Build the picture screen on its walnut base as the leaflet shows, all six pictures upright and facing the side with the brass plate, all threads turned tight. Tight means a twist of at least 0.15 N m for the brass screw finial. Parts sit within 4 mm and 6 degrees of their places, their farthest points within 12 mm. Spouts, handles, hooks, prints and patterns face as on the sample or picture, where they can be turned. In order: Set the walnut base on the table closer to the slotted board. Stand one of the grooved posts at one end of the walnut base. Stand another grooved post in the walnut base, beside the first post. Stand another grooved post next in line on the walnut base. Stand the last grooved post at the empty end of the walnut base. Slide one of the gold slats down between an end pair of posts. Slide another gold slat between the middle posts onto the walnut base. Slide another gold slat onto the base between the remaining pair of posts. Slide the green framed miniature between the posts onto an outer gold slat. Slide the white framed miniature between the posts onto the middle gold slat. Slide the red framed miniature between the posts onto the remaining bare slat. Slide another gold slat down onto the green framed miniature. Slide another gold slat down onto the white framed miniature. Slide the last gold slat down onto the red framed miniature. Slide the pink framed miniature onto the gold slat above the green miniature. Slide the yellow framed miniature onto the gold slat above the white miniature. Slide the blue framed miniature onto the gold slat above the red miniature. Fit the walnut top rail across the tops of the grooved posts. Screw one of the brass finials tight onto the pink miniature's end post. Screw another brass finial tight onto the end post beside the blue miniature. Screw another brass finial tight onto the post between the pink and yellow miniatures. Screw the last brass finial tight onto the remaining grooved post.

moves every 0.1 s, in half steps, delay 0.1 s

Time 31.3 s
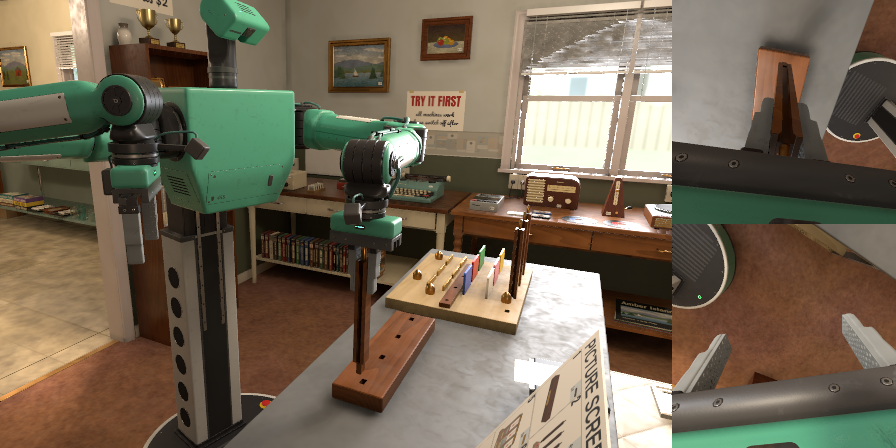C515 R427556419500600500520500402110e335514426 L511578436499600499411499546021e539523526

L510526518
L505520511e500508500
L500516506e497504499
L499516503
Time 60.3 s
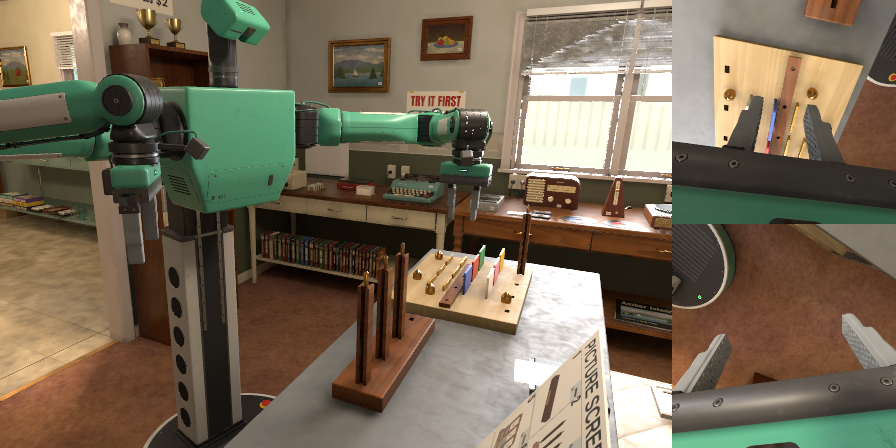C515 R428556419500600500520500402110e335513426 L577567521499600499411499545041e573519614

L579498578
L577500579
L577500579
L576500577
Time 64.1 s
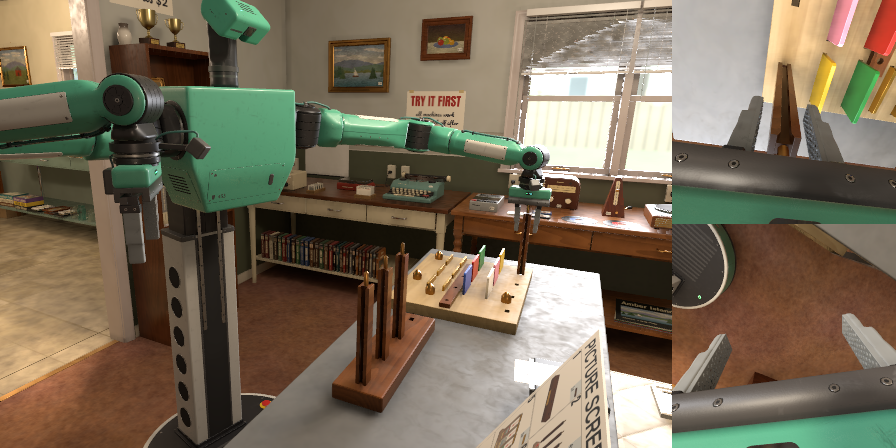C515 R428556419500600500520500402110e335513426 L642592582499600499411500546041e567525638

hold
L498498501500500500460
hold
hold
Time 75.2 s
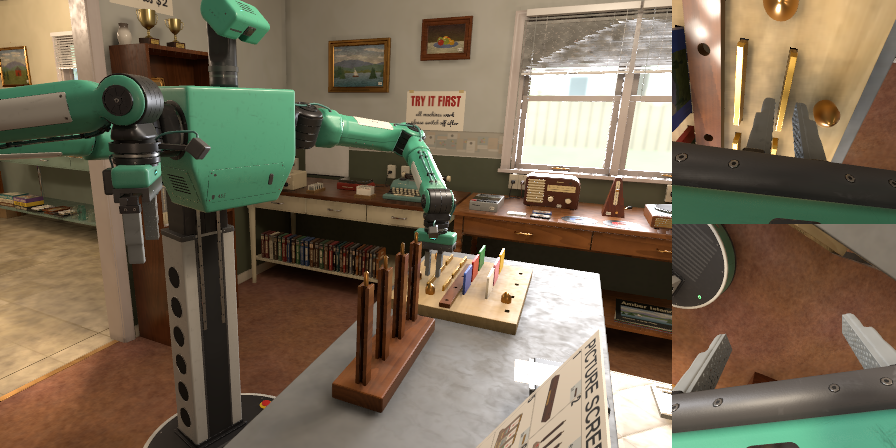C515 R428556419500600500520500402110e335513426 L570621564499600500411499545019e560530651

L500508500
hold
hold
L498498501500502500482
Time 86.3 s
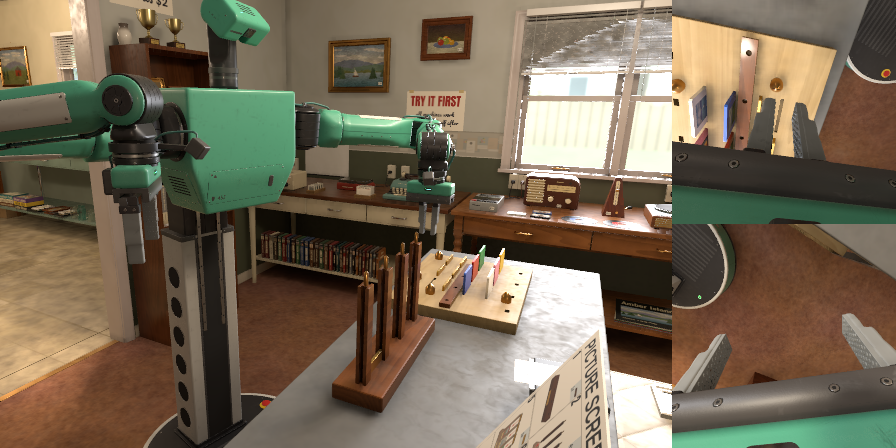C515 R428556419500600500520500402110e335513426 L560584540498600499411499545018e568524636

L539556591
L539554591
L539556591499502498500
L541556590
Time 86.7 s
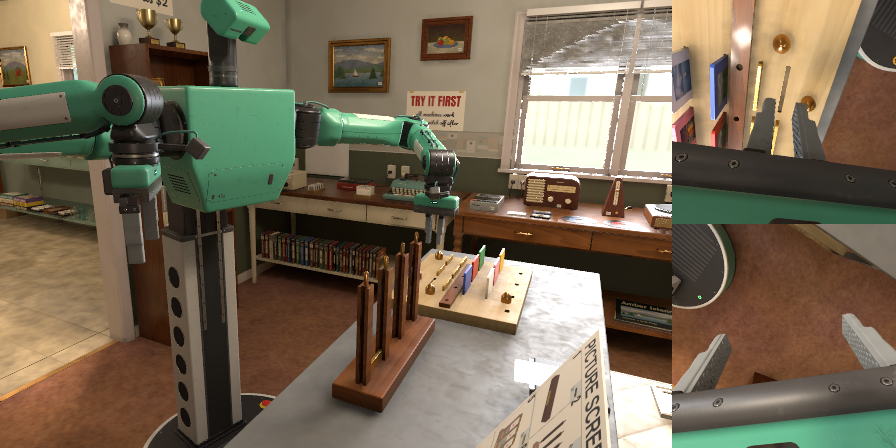C515 R428556419500600500520500402110e335513426 L568594556498600499411499545018e562524649

L540554588
L538552587
L534548582502500499500
L528540569
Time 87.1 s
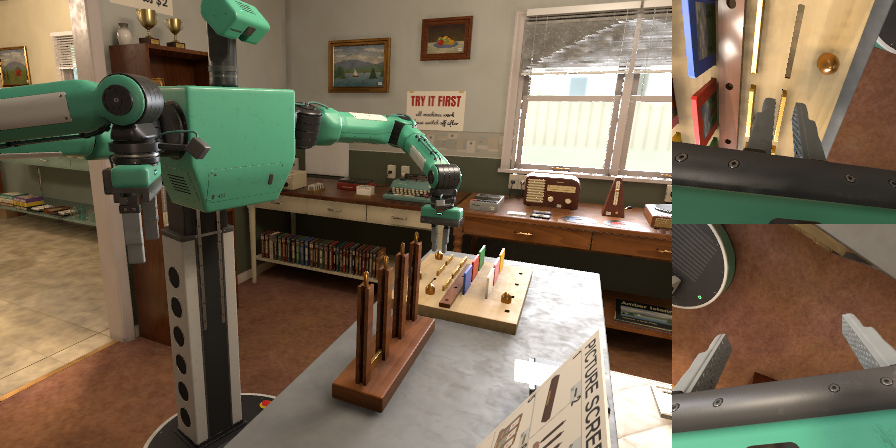C515 R428556419500600500520500402110e335513426 L577608577499600499411500546018e553523663

L523532554
L516522539
L510514526
hold
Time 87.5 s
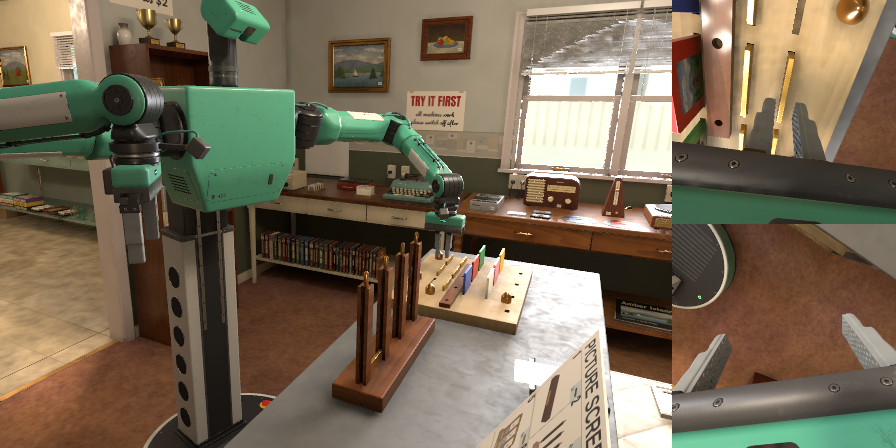C515 R428556419500600500520500402110e335513426 L582614586499600499411499546018e550522666

L499500504
hold
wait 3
L497498497
hold
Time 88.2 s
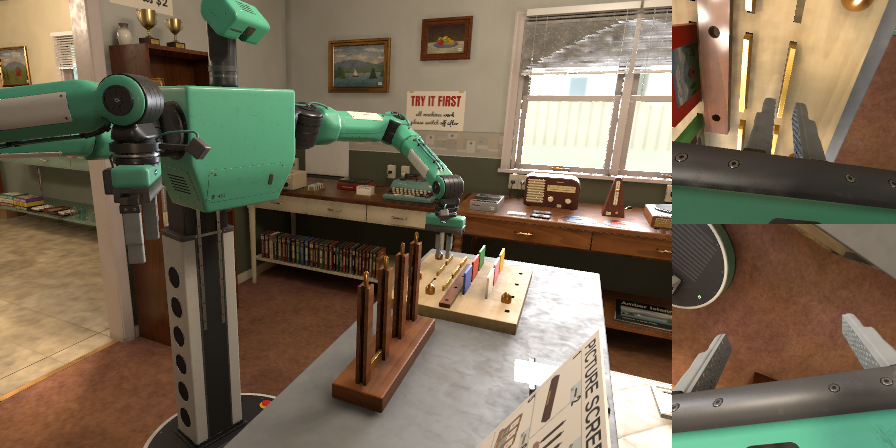C515 R428556419500600500520500402110e335513426 L582615588499600499411500545018e550522667

hold
hold
L498512501
L498526501
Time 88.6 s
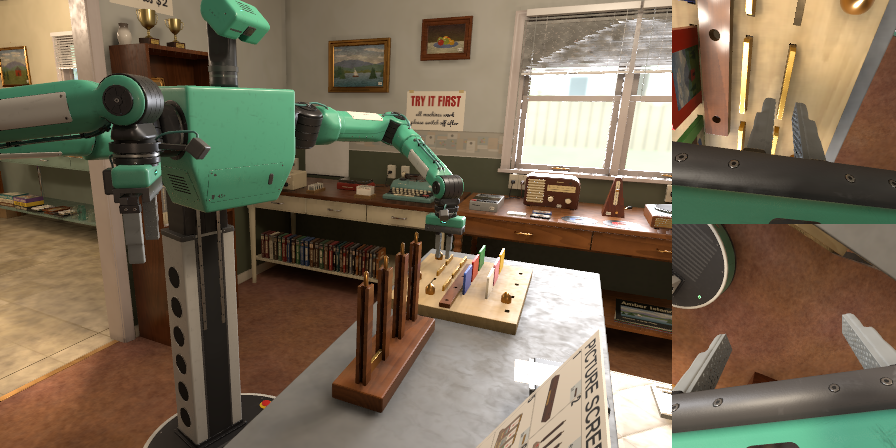C515 R428556419500600500520500402110e335513426 L582615587499600499411499545018e550522667

L498532501
L498528501
L498522501
L498516501
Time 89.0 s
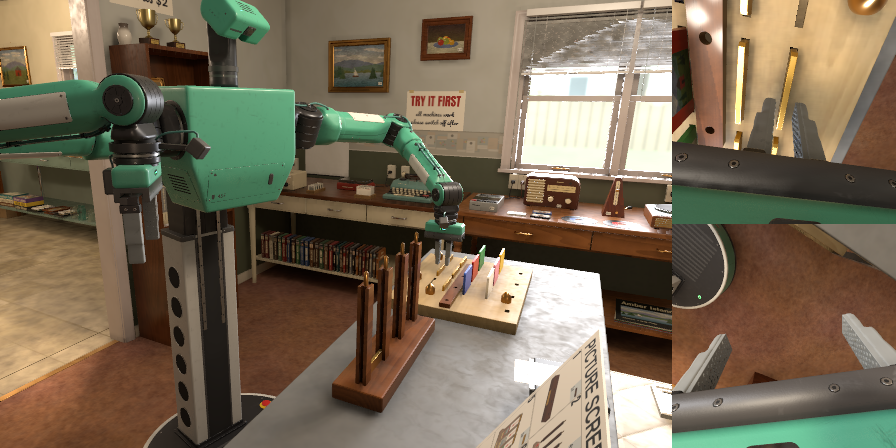C515 R428556419500600500520500402110e335513426 L582621587499600499411499545018e552524665

L498508501
hold
hold
L498498501500500500482
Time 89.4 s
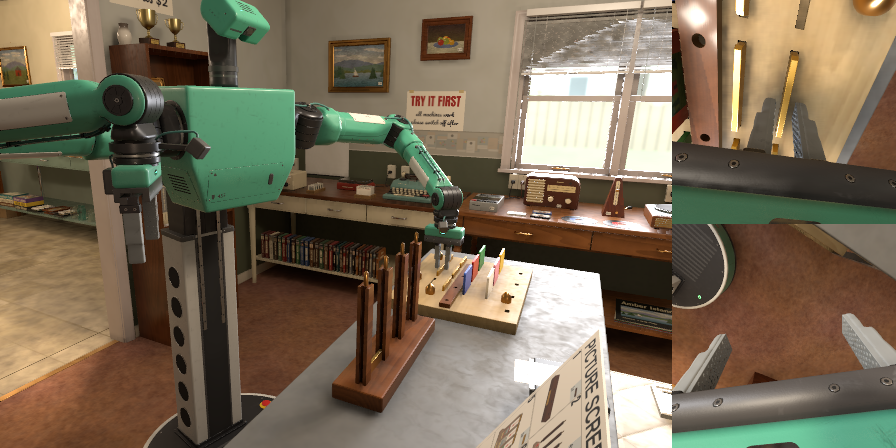C515 R428556419500600500520500402110e335513426 L582623587499600499411499545018e552524664

hold
hold
hold
hold
hold
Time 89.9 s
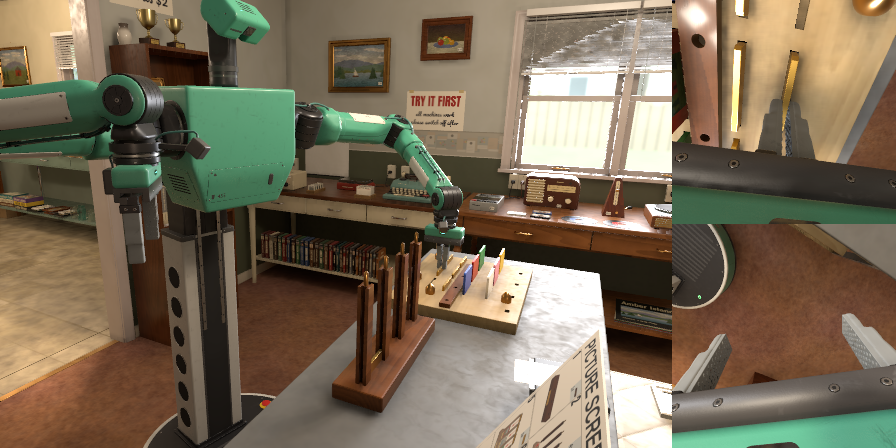C515 R428556419500600500520500402110e335513426 L582623587499600499411499545005e552524664

L497480499
L496460493
L488448474
L477446453
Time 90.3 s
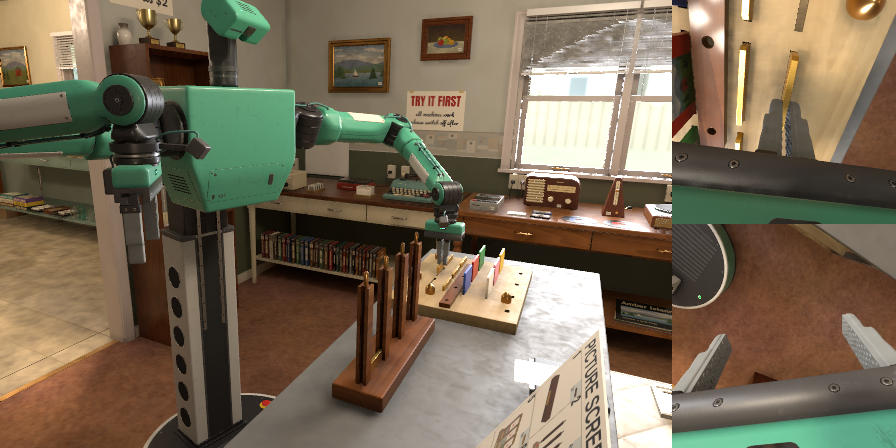C515 R428556419500600500520500402110e335513426 L581617585499600499411500545005e551523665

L468440432
L463434423e527500466
L462430420e532496456
L462430420e534498449
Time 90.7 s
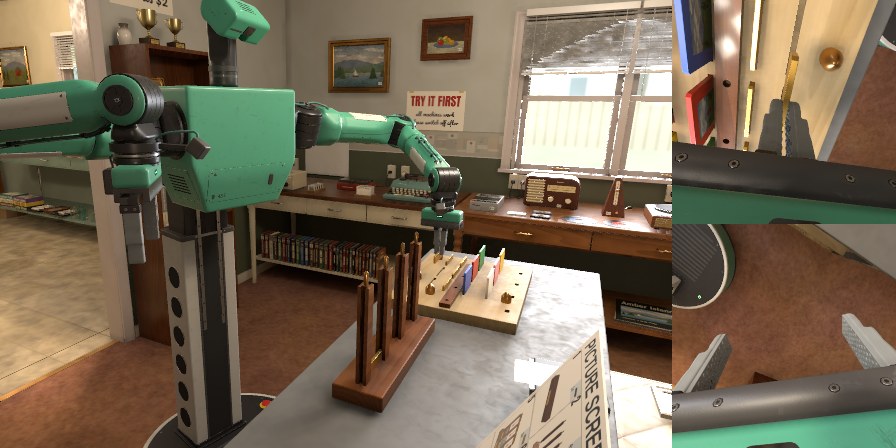C515 R428556419500600500520500402110e335513426 L574603570499600499411500546005e556523658

L462432420
L460430420
L462430420
L462430420498500501500
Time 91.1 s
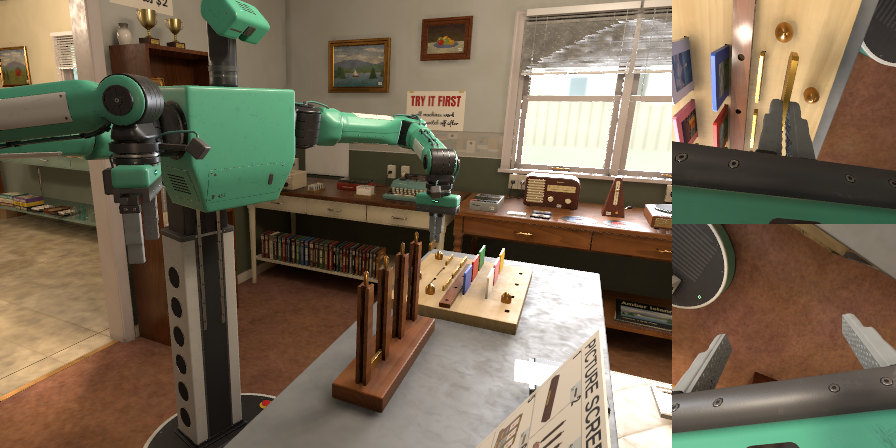C515 R428556419500600500520500402110e335513426 L567589553499600500411499546005e564523646

L462432420
L463432421
L460430420
L460432420e526478408
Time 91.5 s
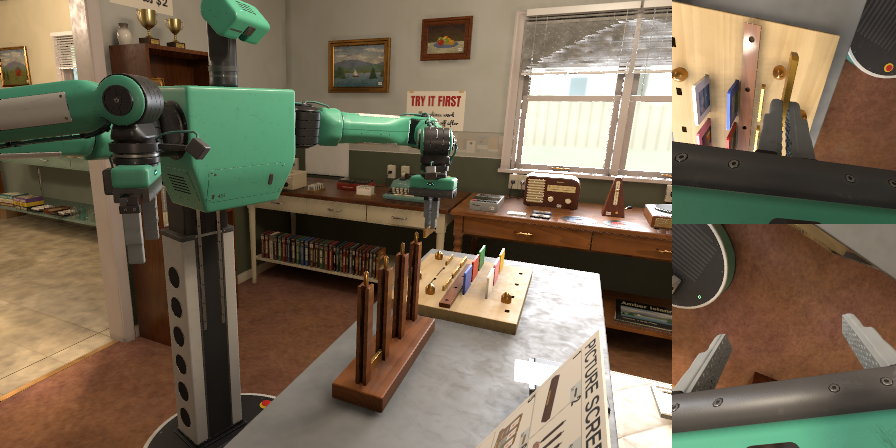C515 R428556419500600500520500402110e335513426 L560576538499600499411500546005e569522633

L462438418e521474401
L460446414
L457464409
L453482404
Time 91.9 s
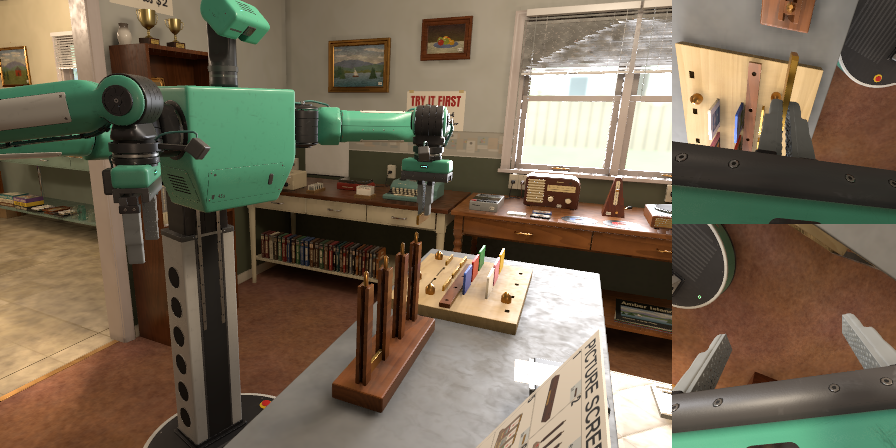C515 R428556419500600500520500402110e335513426 L552564520499600500411500546005e573518613

L452492400
L452496400e493496385
L453500402e486496389
L455500403e479496393
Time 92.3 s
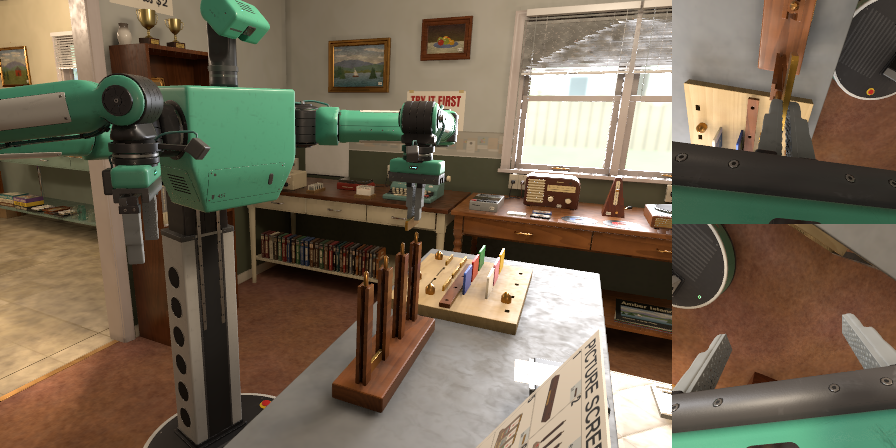C515 R428556419500600500520500402110e335513426 L540563495499600500411499546005e572517583

L458500413e474498403
L463498421e473498414
L470502438e476504430
L477504453e479504448
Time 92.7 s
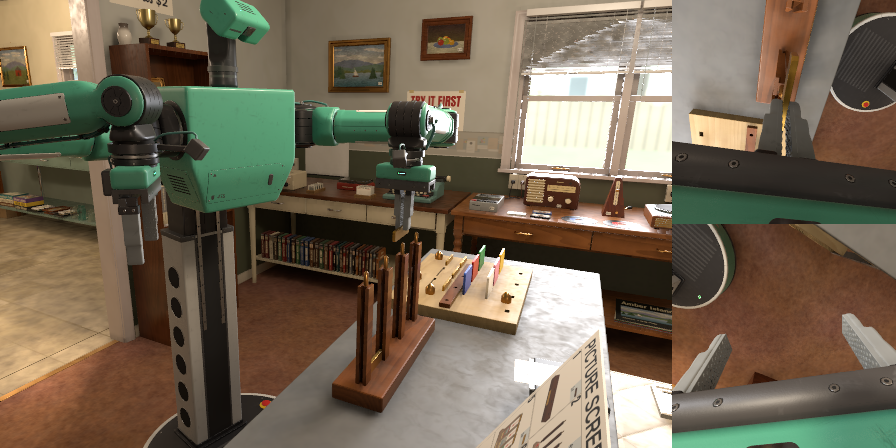C515 R427556418500600500520500402110e335513426 L532563478500600500411500546005e567516565

L484508469e486506462
L490510480e490506474
hold
L497500499
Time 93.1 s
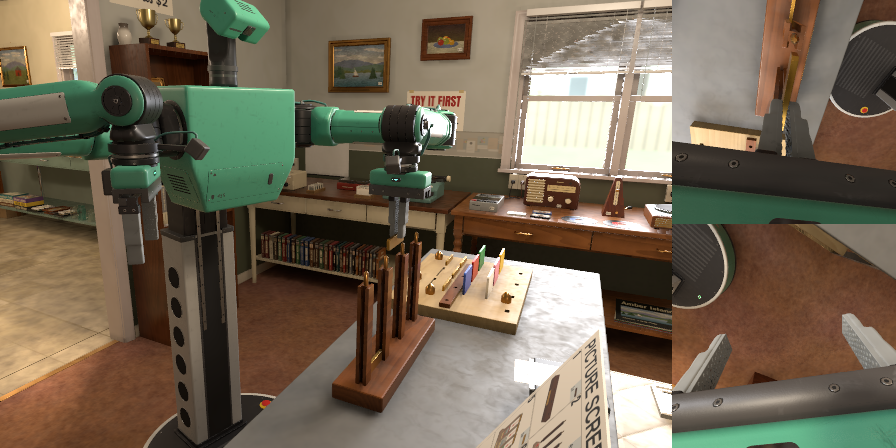C515 R427556419500600500520500402110e335513426 L530565472500600500411500546005e565517559

hold
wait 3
L502498506
hold
L502498506
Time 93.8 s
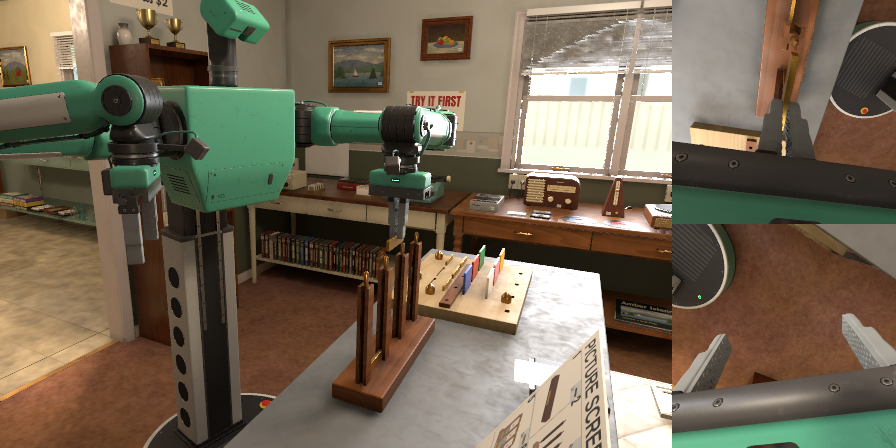C515 R427556419500600500520500402110e335513426 L530565472500600500411500546005e565517560

hold
hold
hold
L499516503501498502500
L498532501
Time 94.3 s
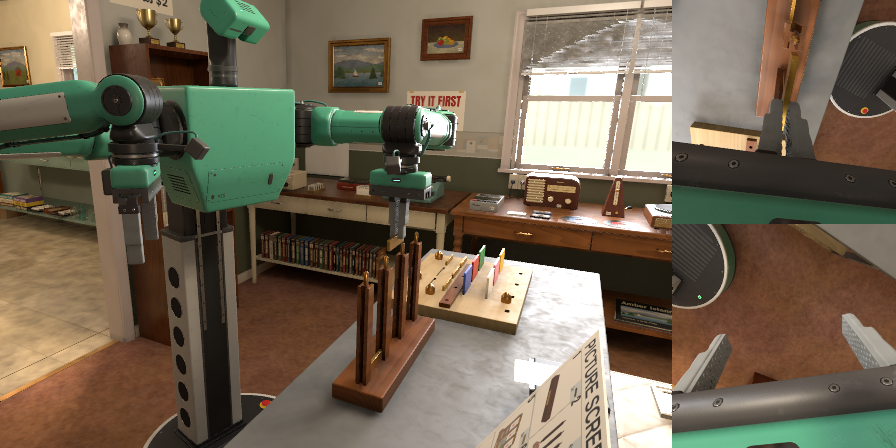C515 R427556419500600500520500402110e335513426 L530565473499600500411500546005e565517560

L500536500
L501530502
L499526504
L499526504
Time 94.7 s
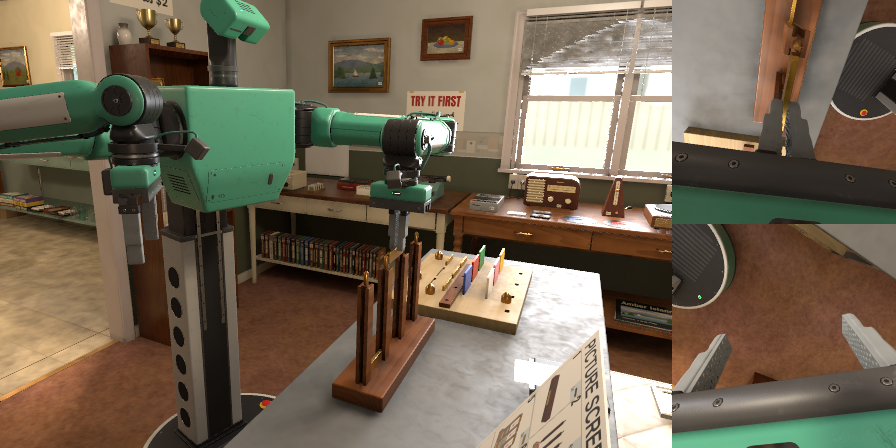C515 R427556419500600500520500402110e335513426 L530572472499600500411499545005e565521559

L499532504
L502542506
L501544504
L498542501e496514495
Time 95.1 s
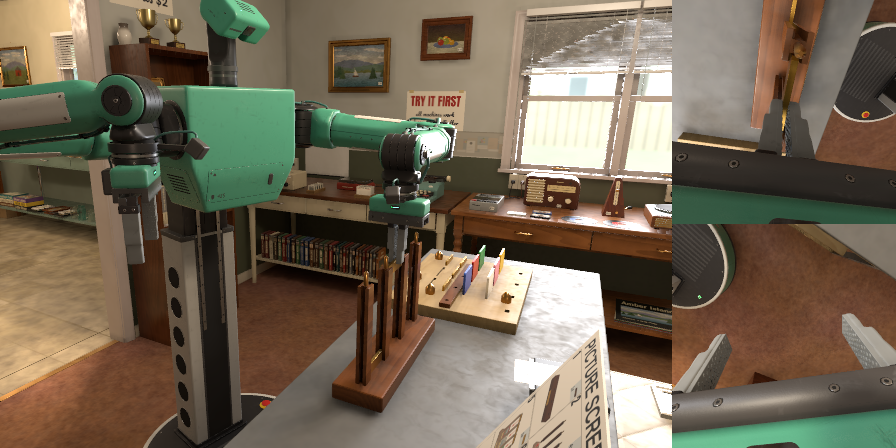C515 R427556419500600500520500402110e335513426 L530581472499600500411499545005e564526560

L498538501e496512493
L498536501
L501542504
L502548506
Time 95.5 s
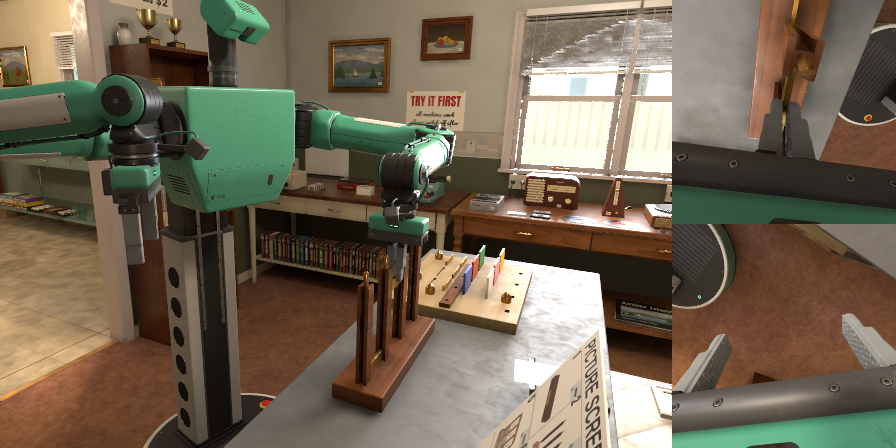C515 R427556419500600500520500402110e335513426 L530588472499600500411499545005e564528559

L502554506
L499554504
L499550503
L499544503
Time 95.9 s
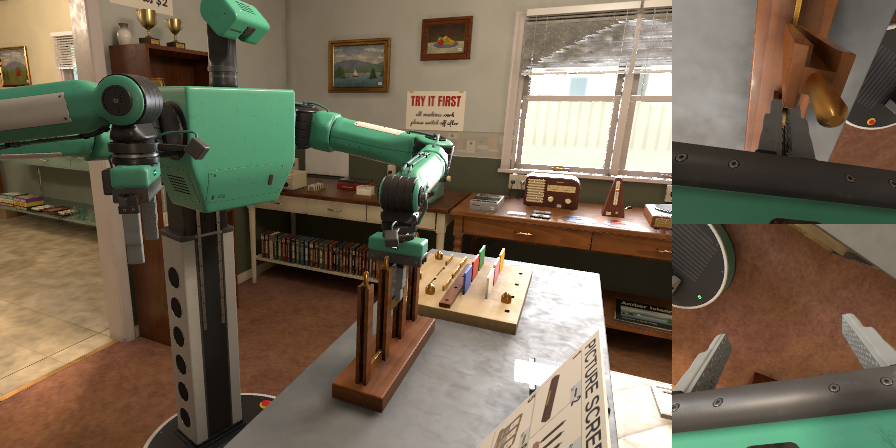C515 R427556419500600500520500402110e335513426 L530601472498600500411499545005e563536560

L501532502
L499520503500500500510
L499510504500500500509
hold
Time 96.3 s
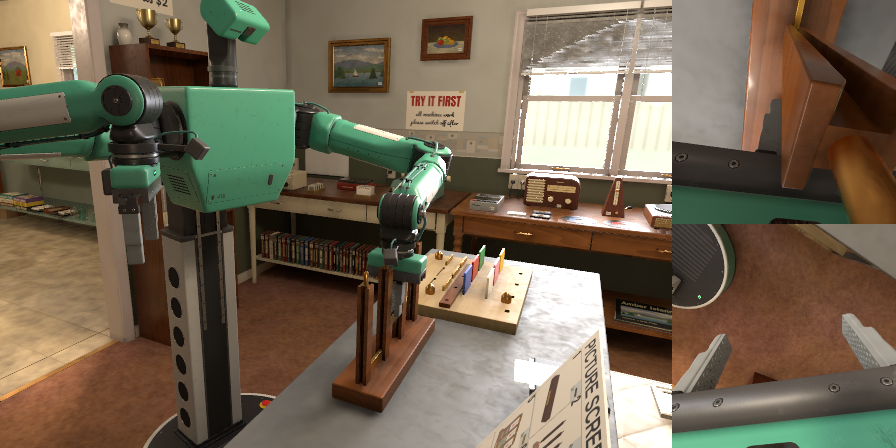C515 R427556419500600500520500402110e335513426 L530607472498600500411499545008e562539559

L501498502
hold
hold
hold
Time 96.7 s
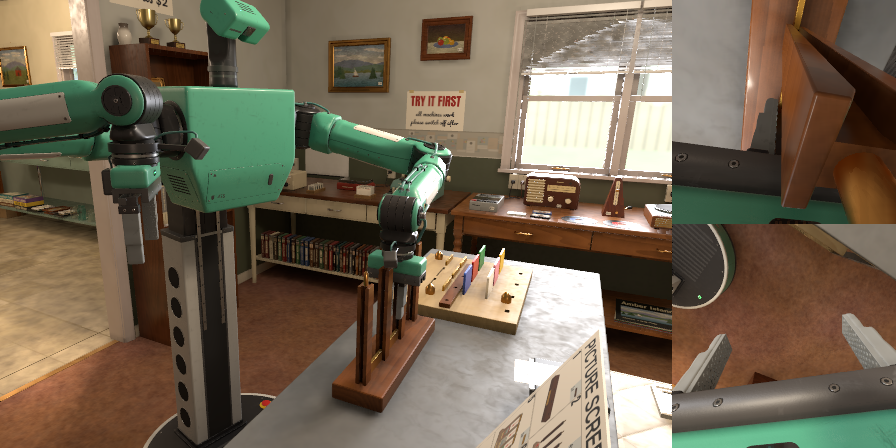C515 R427556419500600500520500402110e335513426 L530608472498600500411498545014e562539559

L499478503
L499454503e506470498
L501426502e508458498
L501408504
